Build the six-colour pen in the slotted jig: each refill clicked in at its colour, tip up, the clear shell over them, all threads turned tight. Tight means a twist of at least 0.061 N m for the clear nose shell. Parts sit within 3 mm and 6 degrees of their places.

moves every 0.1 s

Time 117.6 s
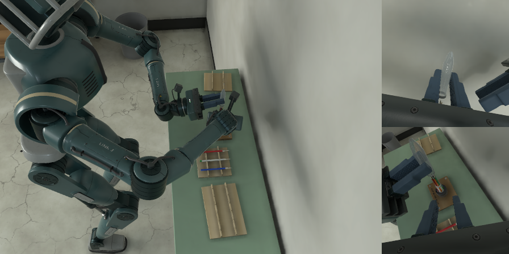C552 R529747455512574566598500483028e473692363 L527740473597476507508500400017e455734538

L500506501
L500506500
L499506499
L499506500
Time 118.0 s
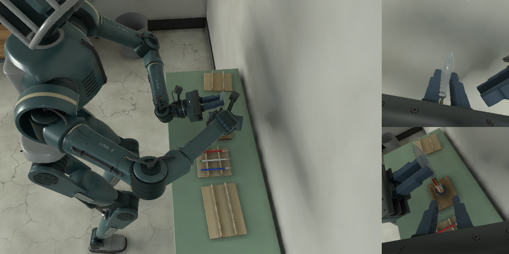C552 R529747455512574566598500483028e473692363 L527742473597476507508500400017e455735538

L500506500
L500506500
L500505499
L500505500
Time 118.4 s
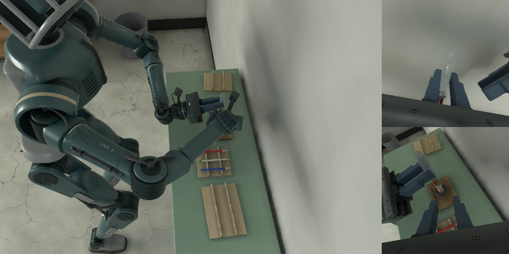C552 R529747455512574566598500483028e473692363 L527744473597476507508500400017e454736537

L500506500
L500506500
L500506500
L500506500
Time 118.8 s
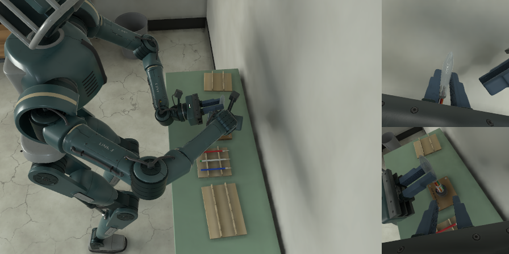C552 R529747455512574566598500483028e473692363 L527747473597476507508500400017e453737537

L500506500
L500506500
L500506500
L500505500
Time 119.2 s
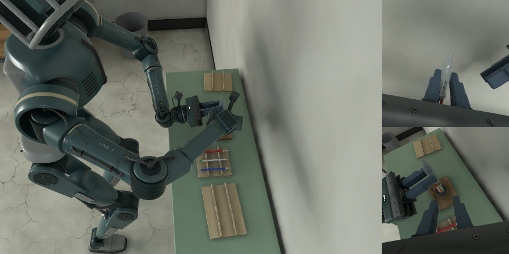C552 R529747455512574566598500483028e473692363 L527749473597476507508500400017e453738536

L500505500
L500506500
L500506500
L500506500
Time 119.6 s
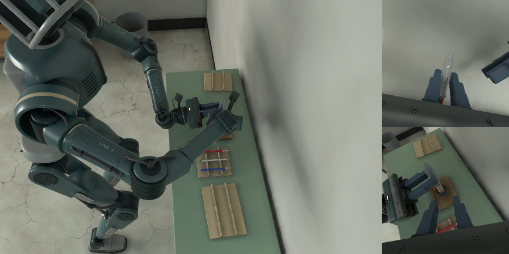C552 R529747455512574566598500483028e473692363 L527752473597476507508500400017e452738535

L500506500
L500506500
L500506500
L500506500
